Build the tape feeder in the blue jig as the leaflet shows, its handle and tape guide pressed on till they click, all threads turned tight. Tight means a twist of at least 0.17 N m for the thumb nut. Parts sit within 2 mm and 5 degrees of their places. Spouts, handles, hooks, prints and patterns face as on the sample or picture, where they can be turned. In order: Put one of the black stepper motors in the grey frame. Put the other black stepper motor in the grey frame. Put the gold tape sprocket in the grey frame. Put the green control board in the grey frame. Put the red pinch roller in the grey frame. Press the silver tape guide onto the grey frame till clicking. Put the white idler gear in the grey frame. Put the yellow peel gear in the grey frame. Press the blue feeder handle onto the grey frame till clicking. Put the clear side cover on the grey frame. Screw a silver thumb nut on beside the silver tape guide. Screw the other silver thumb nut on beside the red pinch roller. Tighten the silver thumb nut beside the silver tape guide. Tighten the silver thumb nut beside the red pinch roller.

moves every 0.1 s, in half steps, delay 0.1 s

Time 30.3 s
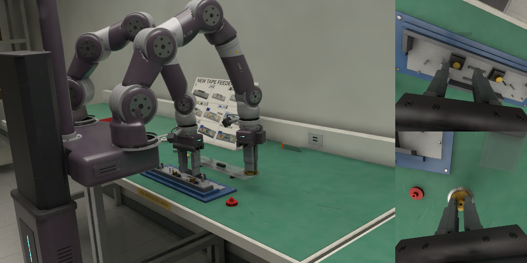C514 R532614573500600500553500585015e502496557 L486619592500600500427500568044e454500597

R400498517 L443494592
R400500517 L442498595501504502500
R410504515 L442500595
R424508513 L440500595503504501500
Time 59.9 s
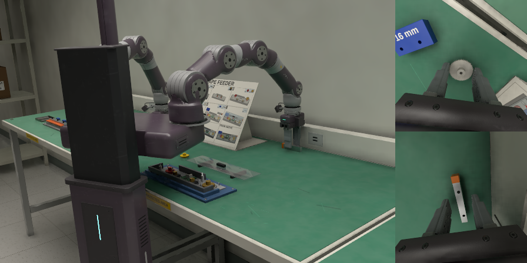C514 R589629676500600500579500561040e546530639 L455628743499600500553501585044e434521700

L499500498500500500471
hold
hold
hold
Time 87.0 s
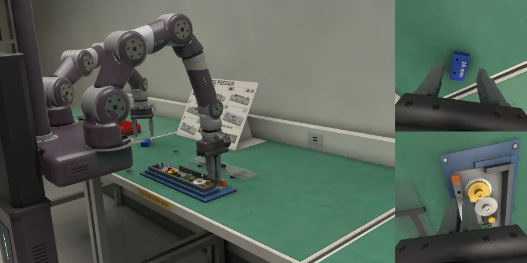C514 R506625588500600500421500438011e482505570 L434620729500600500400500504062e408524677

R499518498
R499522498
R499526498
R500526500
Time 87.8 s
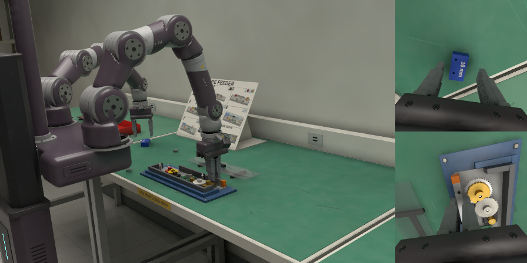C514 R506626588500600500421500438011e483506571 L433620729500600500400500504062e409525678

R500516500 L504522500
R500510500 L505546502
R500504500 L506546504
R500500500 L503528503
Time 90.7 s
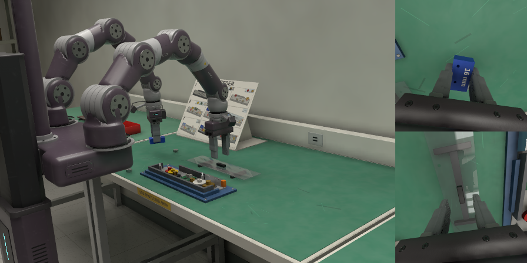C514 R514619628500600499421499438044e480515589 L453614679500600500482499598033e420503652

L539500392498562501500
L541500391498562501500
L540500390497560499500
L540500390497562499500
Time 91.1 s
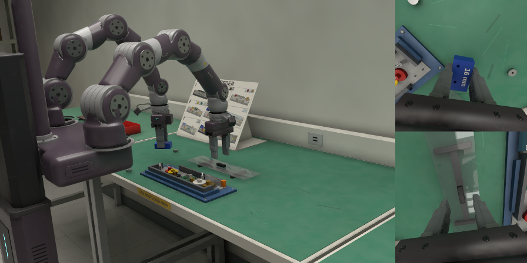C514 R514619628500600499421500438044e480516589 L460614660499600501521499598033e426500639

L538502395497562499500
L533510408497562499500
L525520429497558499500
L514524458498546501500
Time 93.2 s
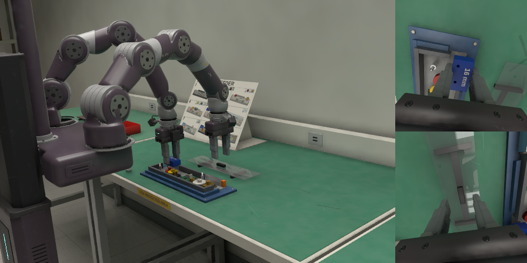C514 R514619628500600499421500438044e480516589 L469623634500600500579500561033e436506625

L499506498
hold
L500500500
L498498501
hold
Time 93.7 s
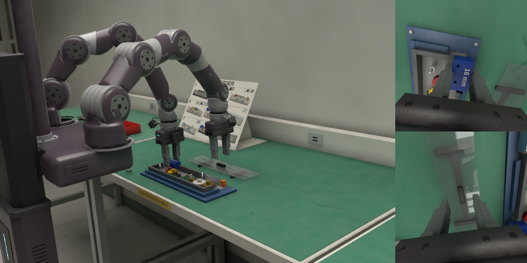C514 R514619628500600499421500438044e480516589 L469625634500600500579500561033e436507626

L496498500
hold
L497498497
hold
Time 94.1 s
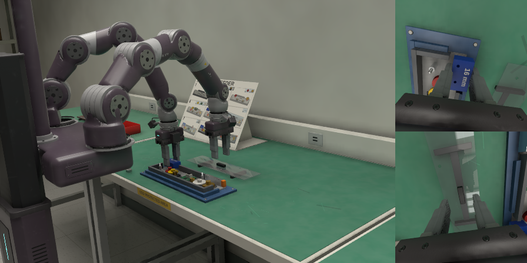C514 R514619628500600499421500438044e480516589 L469625634500600500579500561033e436507626

L498498496
hold
L501498497
hold
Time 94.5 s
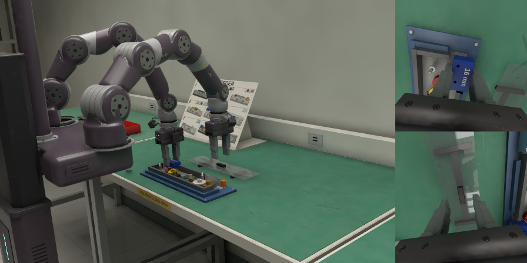C514 R514619628500600499421500438044e480516589 L469625633500600500579500561033e436507625

L500500500
L500502500
L497502499
L497500499
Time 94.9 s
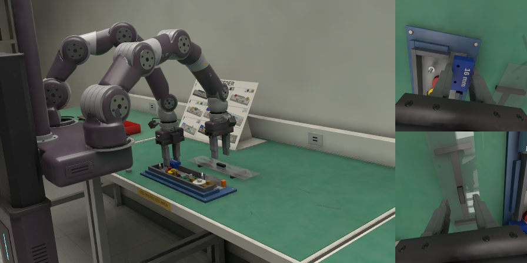C514 R514619628500600499421500438044e480516589 L469625634500600500579500561033e437507626

hold
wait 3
L498498501
hold
L497498499
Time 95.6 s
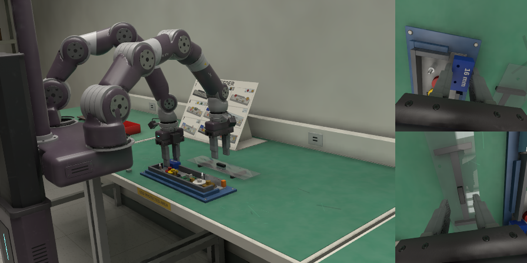C514 R514619628500600499421500438044e480516589 L469626634500600500579500561033e437507626

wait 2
L497502499
L497506499
L498510501
L497512499
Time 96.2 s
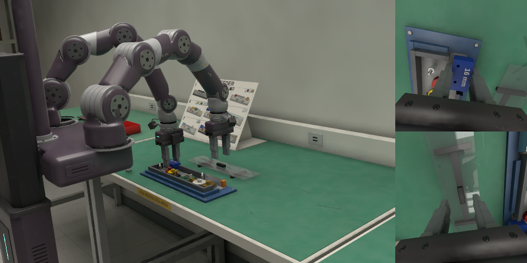C514 R514619628500600499421500438044e480516589 L469626634500600500579500561033e437508626

L497516499
L497520499
L497522499
L496524500
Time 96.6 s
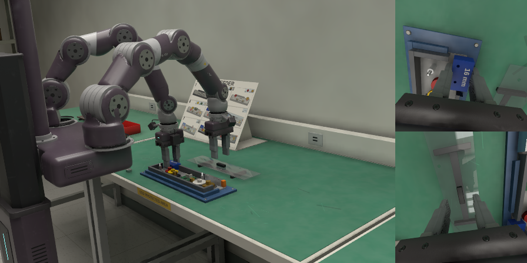C514 R514619628500600500421500438044e480516589 L469627634500600500579500561033e437509626

hold
hold
R500524500500500500496 L496518500
R500544500 L496510500
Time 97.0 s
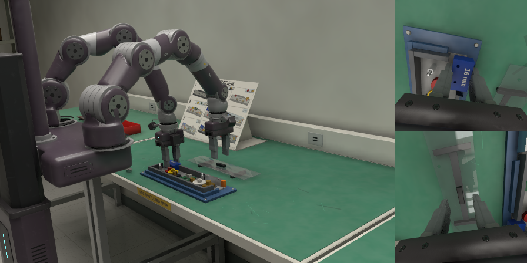C514 R514619628500600500421500438044e480516589 L469627634500600500579500561033e437509626

R502544499 L496506500
R500526500 L497500499
R497512499 L497498499
R497502499502500499460 L497498499500500500510
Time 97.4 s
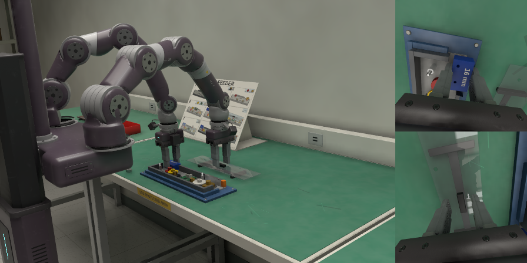C514 R514628628500600499421499438040e482521590 L469627634500600500579500561033e437508626

L497498499500500500507
hold
hold
L498498501
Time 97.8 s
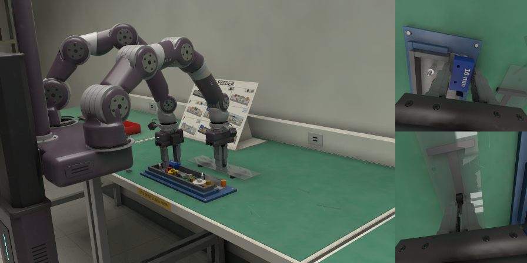C514 R514628628500600500421500438011e482521590 L469627634500600500579500561040e437508626

hold
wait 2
L499496498
L499486498
L496474502500498500510
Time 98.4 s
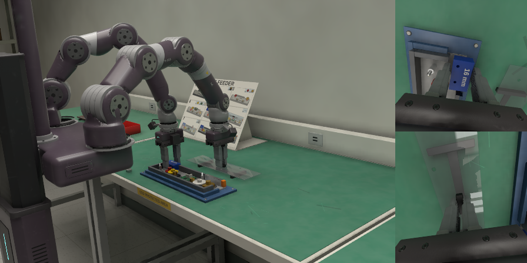C514 R514628628500600500421500438011e482521590 L469626634500600500579500561040e437508626

R497488499 L486458513500490500500
R497476497 L472452530501480502500
R488458492 L454462558500466500500
R477446484 L437480579500456500500
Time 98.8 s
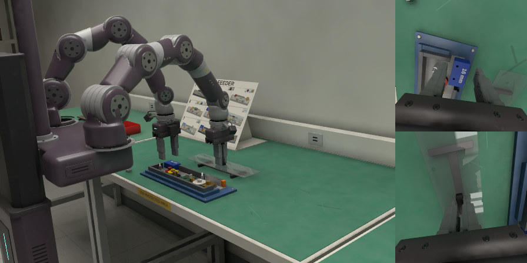C514 R514625627500600500421500438011e481520590 L466618638500600500573500568050e432502627

R456450467e488470488 L427492590500452500500e466486561
R438464451 L425498591501452502500
R427480441e464442475 L426500593501452502500e481498535
R420492435 L426500593501450502500
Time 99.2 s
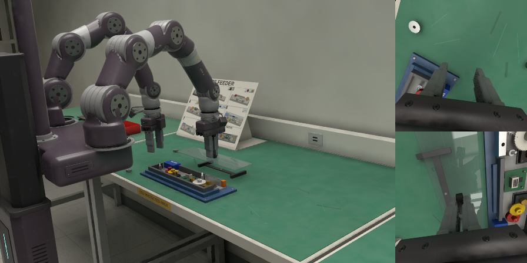C514 R506617622500600500421501438011e475509584 L453616655501600499550500587050e424498638

R420498435 L426500593501450502500
R421500437 L426500593501450502500
R428502443 L428498592503452501500
R440504450 L428498592503452501500
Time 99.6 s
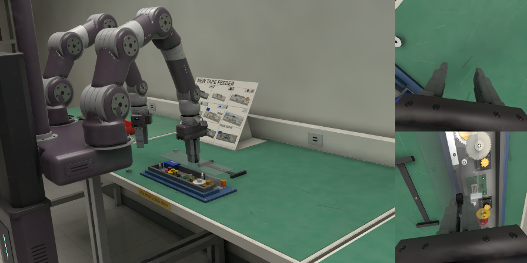C514 R488616608501600501421501438011e468499579 L437616677500600499511501599050e415499651

R460508465 L428500592503452501500
R478510481 L430500591503450501500
R490508492 L436500582501450502500
L445500571501452502500
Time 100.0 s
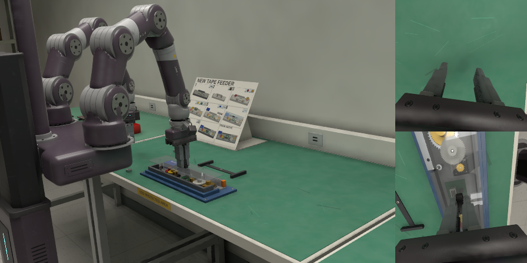C514 R481618602500600500421500438011e464497578 L424616694501600499481501598050e405501661

L459504550503464503500
L476506529503476503500
L488504512503488501500
hold
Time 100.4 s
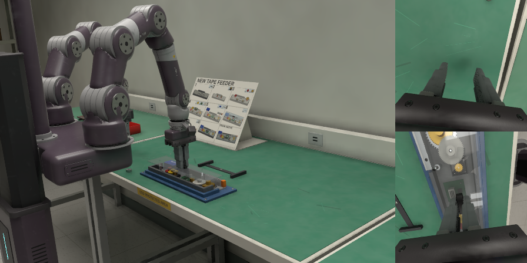C514 R480618602500600500421500438011e464497578 L415617706500600500454500589050e400505667

hold
L501498497500500500500
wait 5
R500498496 L501496497
hold
hold
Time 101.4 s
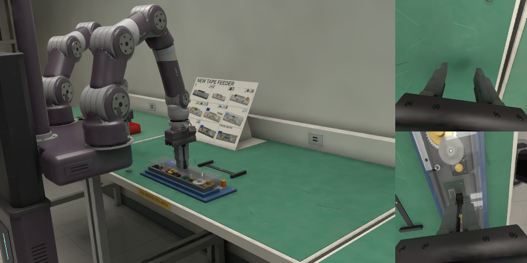C514 R480618602500600500421500438011e464497578 L415618706500600500454500589050e399505667

hold
R501504497
R501508497
R500508496
R501504497
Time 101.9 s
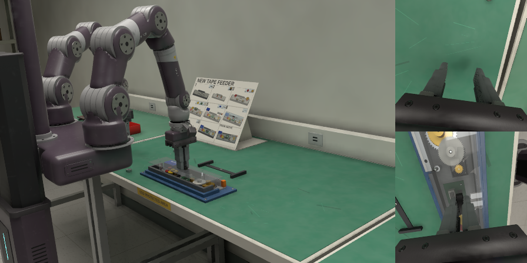C514 R481619602500600500421500438011e465498578 L415617706500600500454500589050e399505667

R499502498
hold
hold
R499500498
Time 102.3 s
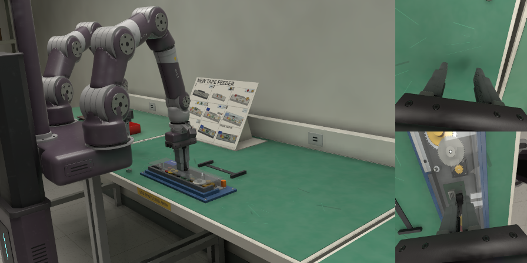C514 R481620602500600500421500438011e465499579 L415617706500600500454500589050e399505667

hold
R498498496
hold
hold
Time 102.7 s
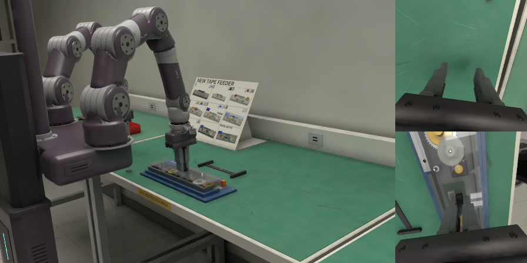C514 R480620602500600500421500438011e465499579 L415617706500600500454500589050e399505667

R500498496
R502498495
R503498497
hold
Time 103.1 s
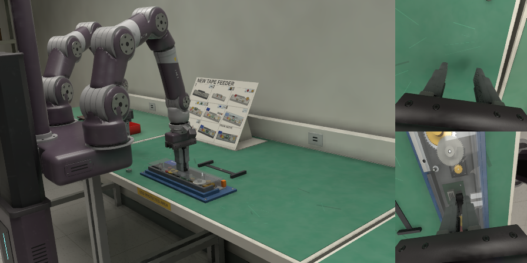C514 R480620601500600500421500438011e465499579 L415618706500600500454500589050e399505667

R501500497
R501502497
hold
R499500498
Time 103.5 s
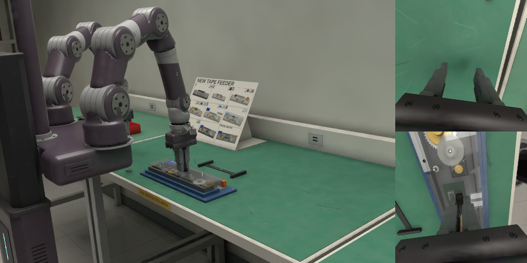C514 R481621602500600500421500438011e465499579 L415617706500600500454500589050e399505667

hold
hold
R500504496
R500508496
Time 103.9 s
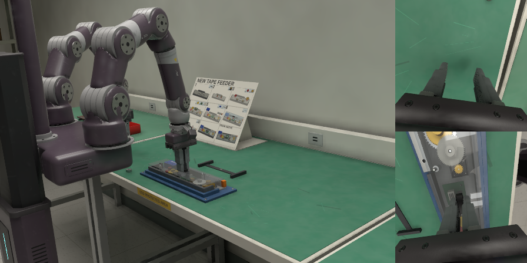C514 R481621602500600500421500438011e465499579 L415617706500600500454500589050e399505667

R499508498
R501504497499500498510
R501500497500500500507
hold
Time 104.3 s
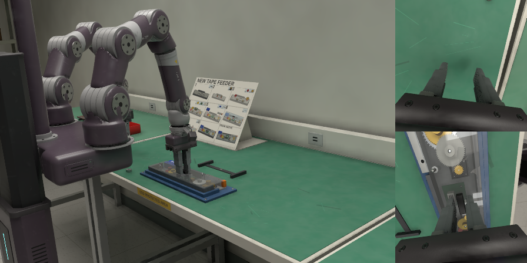C514 R481623601500600500421500438021e466501580 L415617706500600500454500589050e399505667

R499500498500500500500
hold
hold
hold
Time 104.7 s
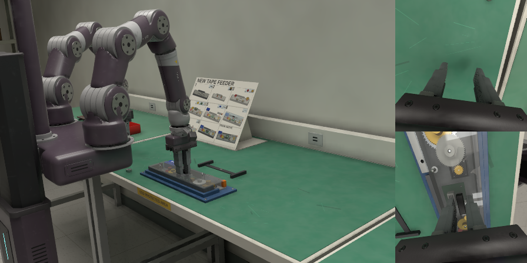C514 R481623602500600500421500438021e466501580 L415617706500600500454500589050e399505667

hold
R499496498500500500532
R499486498
R492476502
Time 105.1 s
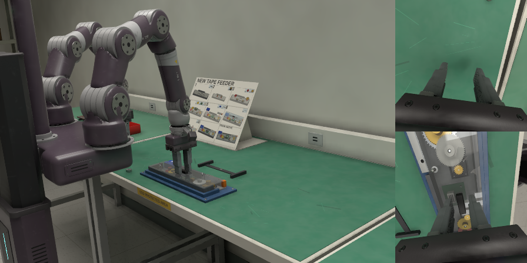C514 R480622602500600500421500438045e466501580 L415617706500600500454500589050e399505667

R469474519
R440478538
R421486554
R412494558
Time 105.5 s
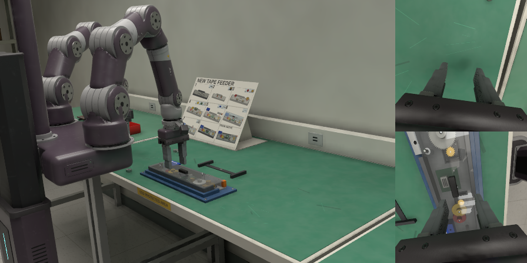C514 R472618607501600500421500438050e460497580 L415617706500600500454500589050e399505667

R407498560
R407498562
R407500562
R407500560
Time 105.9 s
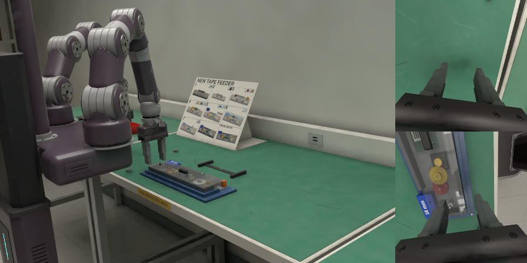C514 R456617619501600499421500438050e448498587 L415617706500600500454500589050e400505667

R407500560
R408502559
R420512552
R436520542
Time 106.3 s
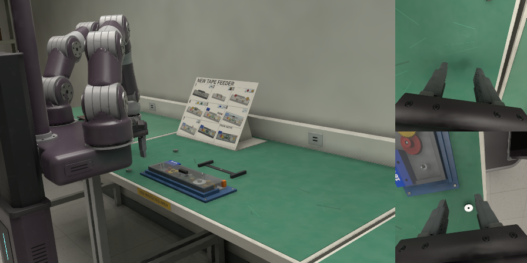C514 R435618634501600499421500438050e436502593 L415617706500600500454500589050e400505667

R459520525
R481518511
R495512502
hold
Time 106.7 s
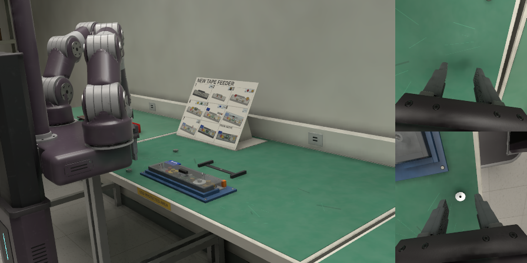C514 R428622639501600499421500438050e431508598 L415617706500600500454500589050e400505667

hold
hold
R499522498
R500544500
R502544499
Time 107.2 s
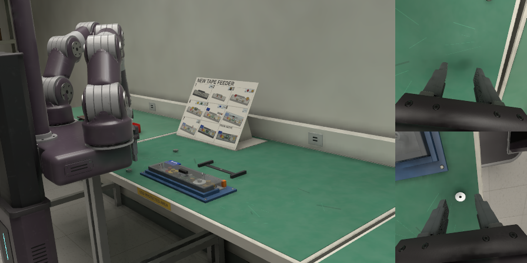C514 R428624639500600500421500438050e430510599 L415617706500600500454500589050e400505667

R502528499
R502514499
hold
R499500498
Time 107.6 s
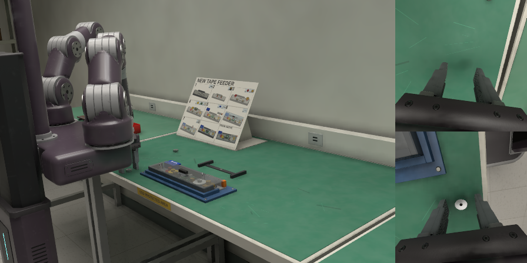C514 R428631639500600500421500438050e430515602 L415617706500600500454500589050e400505667

R499498498500500500460
R499498498500500500460
R499498498500500500464
hold
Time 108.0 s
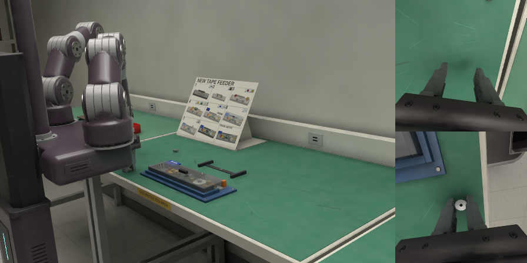C514 R428632639500600499421500438021e431515602 L415617706500600500454500589050e400505667

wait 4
R501496497
R501486497503492501500
R502474495503484501500
R507454492500474500500
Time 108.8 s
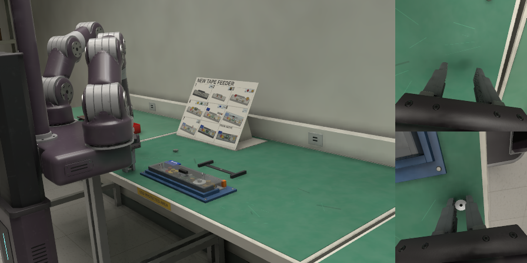C514 R428631639500600500423500437020e431514601 L415617706500600500454500589050e400505667

R518438485499466498500
R541440470500462500500
R567452454500462500500
R584472444497464499500
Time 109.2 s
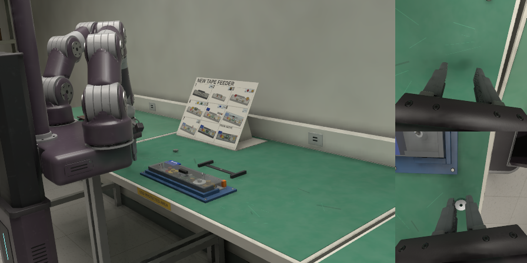C514 R431621637500600501436501423020e434505596 L415617706500600500454500589050e400505667

R592488436497462499500
R595498434499462498500
R595500434499462498500
R595500434499462498500
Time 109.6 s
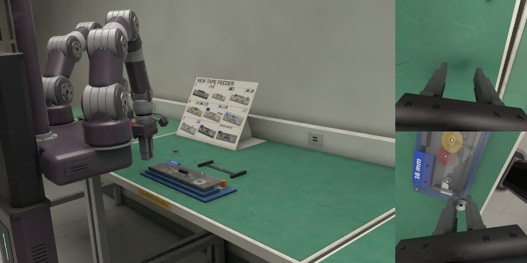C514 R451616624499600500462500407020e445499589 L415617706500600500454500589050e400505667

R595500434499462498500
R595500434501464497500
R595500434499464498500
R597498434499462498500
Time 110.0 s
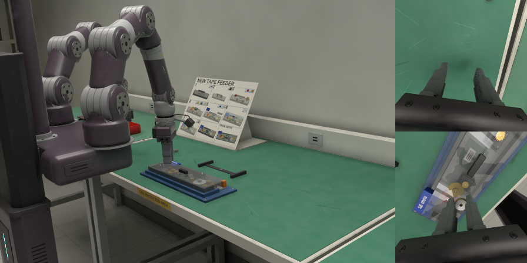C514 R470617611499600501489500401020e457497582 L415617706500600500454500589050e399505667

R595500433499462498500
R584502439499462498500
R572506450499464498500
R548510465499472498500
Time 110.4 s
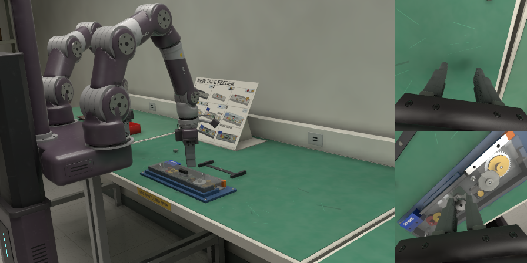C514 R487616600499600501512501401020e469497574 L415617706500600500454500589050e399505667

R528512479499480498500
R511508491
hold
hold
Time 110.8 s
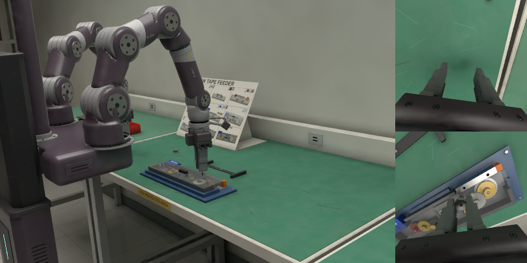C514 R496619593499600500531500405020e474499572 L415617706500600500454500589050e399505667

hold
R501502497
R501506497
R501508497
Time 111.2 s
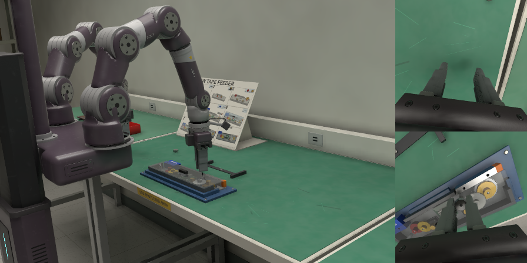C514 R496619593500600500531500405020e474499572 L415617706500600500454500589050e399505667

R499506498
R500502500
R500500500
hold
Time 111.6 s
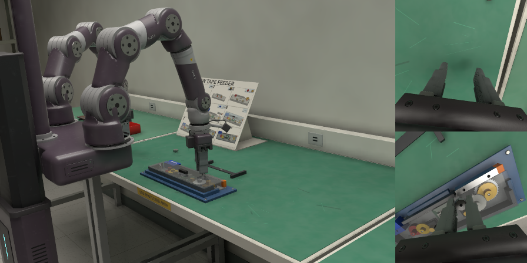C514 R497621593500600500531500405020e475500573 L415617706500600500454500589050e399505667

hold
R497500499
R497500497
hold
R498500496
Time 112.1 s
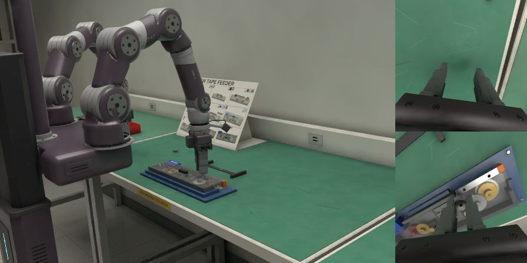C514 R496621593500600500531500405020e475500573 L415617706500600500454500589050e399505667

R500498496
R502498495
R503498497
R502500499
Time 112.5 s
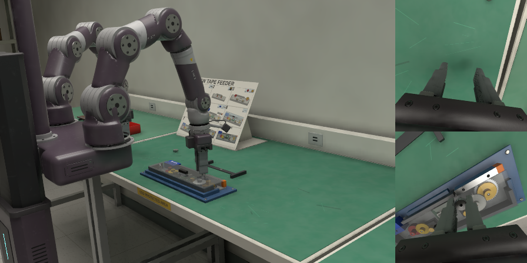C514 R497621593500600500531500405020e475500572 L415617706500600500454500589050e399505667

R500502500
hold
R499502498
hold
